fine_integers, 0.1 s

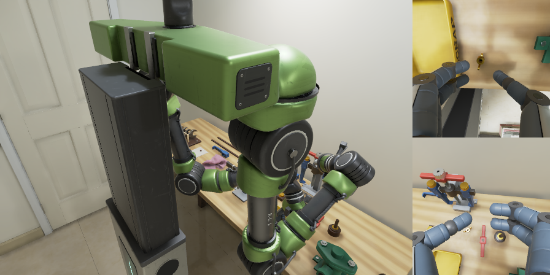R 538 -174 1111, 75 16 -64, 21 -98 0, 23, tips 0 -21 130, 12 19 130, -12 19 131. L 342 -151 927, 1 8 -100, -10 -99 -8, 34, tips 0 26 145, 12 -25 146, -12 -25 146. Base. Camera -261 -495 1679, 51 70 -50, 81 -59 -2
53811,-17378,111121,-27540,-2875,-12881,2293,0,-2075,12988,1151,1931,13022,-1151,1926,13067,34213,-15121,92654,-30596,1525,-46,3436,0,2628,14533,1151,-2517,14638,-1152,-2520,14643,0,0,0

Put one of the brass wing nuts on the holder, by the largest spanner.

53818,-17402,111115,-27543,-2884,-12899,2297,0,-2080,12982,1151,1939,13014,-1151,1933,13059,34306,-15055,90594,-30605,1124,-15,2546,0,2128,14533,1151,-2117,14638,-1151,-2020,14643,-4,12,0
